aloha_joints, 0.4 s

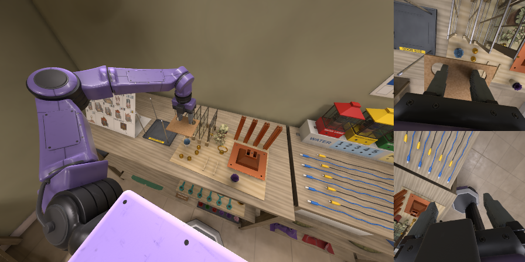R joints 167 17 -22 85 16 -91 49, 460 -480 400, 0 0 -100, -71 -71 0, 94. L joints 130 53 48 102 82 92 15, 507 285 234, 1 0 -100, 8 -100 0, 44. Torso joints 841. Base. Head 26 50. Camera 119 34 693, 58 28 -77, 44 -90 0
[2.262, 0.933, 0.838, 1.783, 1.440, 1.613, 0.263, 0.47, 2.918, 0.297, -0.391, 1.484, 0.285, -1.591, 0.847, 1.00, 0.841, 0.000, 0.000, 0.000, 0.455, 0.873]

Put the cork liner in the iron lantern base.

[2.315, 0.984, 0.737, 1.461, 1.434, 1.744, -0.155, 0.44, 2.918, 0.296, -0.390, 1.484, 0.285, -1.590, 0.847, 1.00, 0.841, 0.000, 0.000, 0.000, 0.455, 0.873]
